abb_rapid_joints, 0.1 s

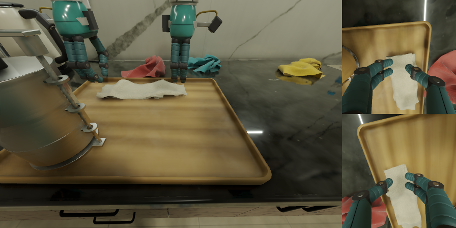R joints 88 27 -73 69 87 -87 -113, 517 -26 914, -2 0 -100, -99 15 2, 26, tips 0 -22 145, 12 21 147, -12 21 146. L joints 84 55 -77 87 -88 82 42, 507 203 919, -1 -1 -100, 99 -13 -1, 26, tips 0 22 146, 12 -21 146, -12 -21 146. Torso joints 488. Base. Head 0 42. Camera 192 0 1052, 74 0 -67, 0 -100 0
T_ROB_R: MoveAbsJ [88.1,27.5,-73.2,69.2,86.7,-87.1,-112.6], vmax, fine, tool0;
T_ROB_R: g_MoveTo 25.6;
T_ROB_R: Set_thumb [0.0,-22.0,145.0];
T_ROB_R: Set_index [11.5,20.9,146.6];
T_ROB_R: Set_middle [-11.5,20.5,146.5];
T_ROB_L: MoveAbsJ [83.8,54.8,-76.7,87.2,-88.2,81.9,41.8], vmax, fine, tool0;
T_ROB_L: g_MoveTo 25.8;
T_ROB_L: Set_thumb [0.0,22.3,145.7];
T_ROB_L: Set_index [11.5,-20.7,146.3];
T_ROB_L: Set_middle [-11.5,-20.6,146.2];
Set_torso [487.7];
Set_base [0.0,0.0,0.0];
Set_head [0.0,42.1];

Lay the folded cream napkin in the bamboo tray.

T_ROB_R: MoveAbsJ [88.1,27.5,-73.3,69.4,86.6,-87.1,-117.3], vmax, fine, tool0;
T_ROB_R: g_MoveTo 26.2;
T_ROB_R: Set_thumb [0.0,-22.2,145.1];
T_ROB_R: Set_index [11.5,21.4,146.5];
T_ROB_R: Set_middle [-11.5,20.9,146.6];
T_ROB_L: MoveAbsJ [84.8,55.1,-78.3,87.8,-87.6,80.7,46.8], vmax, fine, tool0;
T_ROB_L: g_MoveTo 26.1;
T_ROB_L: Set_thumb [0.0,22.2,145.8];
T_ROB_L: Set_index [11.5,-21.4,146.1];
T_ROB_L: Set_middle [-11.5,-21.0,146.3];
